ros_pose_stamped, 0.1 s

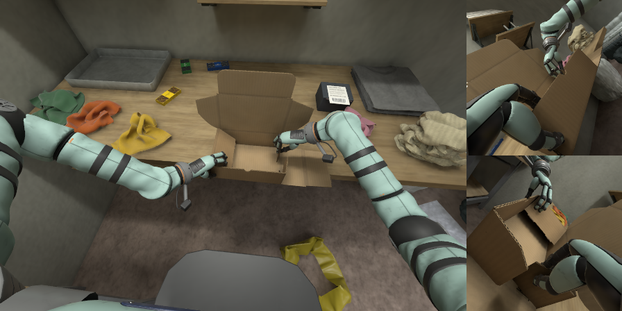R 514 -109 852, 13 18 -98, 12 97 19, 0, tips 12 34 104, 17 44 106, 1 43 105. L 422 91 850, 36 -37 -86, -60 60 -52, 42, tips 14 -14 105, 17 -65 105, 4 -72 106. Base. Head 6 49. Camera 121 8 1373, 56 6 -82, 10 -100 -1
right_pose: {position: {x: 0.5144, y: -0.1093, z: 0.8515}, orientation: {x: 0.067, y: 0.992, z: 0.092, w: 0.058}}
right_gripper: {position: 0.0000}
right_thumb: {thumb_x: 0.0123, thumb_y: 0.0343, thumb_z: 0.1037}
right_index: {index_x: 0.0175, index_y: 0.0436, index_z: 0.1059}
right_middle: {middle_x: 0.0011, middle_y: 0.0432, middle_z: 0.1051}
left_pose: {position: {x: 0.4220, y: 0.0906, z: 0.8505}, orientation: {x: -0.368, y: 0.890, z: -0.249, w: 0.101}}
left_gripper: {position: 0.0422}
left_thumb: {thumb_x: 0.0141, thumb_y: -0.0138, thumb_z: 0.1046}
left_index: {index_x: 0.0173, index_y: -0.0647, index_z: 0.1053}
left_middle: {middle_x: 0.0040, middle_y: -0.0725, middle_z: 0.1055}
base: {forward: 0.0000, left: 0.0000, turn_left: 0.000}
head: {pan: 0.099, tilt: 0.861}

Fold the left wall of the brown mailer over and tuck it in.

right_pose: {position: {x: 0.5155, y: -0.1106, z: 0.8400}, orientation: {x: 0.067, y: 0.992, z: 0.090, w: 0.055}}
right_thumb: {thumb_x: 0.0163, thumb_y: 0.0597, thumb_z: 0.0910}
right_index: {index_x: 0.0157, index_y: 0.0230, index_z: 0.0956}
right_middle: {middle_x: 0.0037, middle_y: 0.0336, middle_z: 0.1001}
left_pose: {position: {x: 0.4240, y: 0.0948, z: 0.8440}, orientation: {x: -0.430, y: 0.865, z: -0.234, w: 0.113}}
left_gripper: {position: 0.0338}
left_thumb: {thumb_x: 0.0131, thumb_y: -0.0178, thumb_z: 0.1036}
left_index: {index_x: 0.0172, index_y: -0.0609, index_z: 0.1053}
left_middle: {middle_x: 0.0038, middle_y: -0.0672, middle_z: 0.1050}
head: {pan: 0.101, tilt: 0.859}
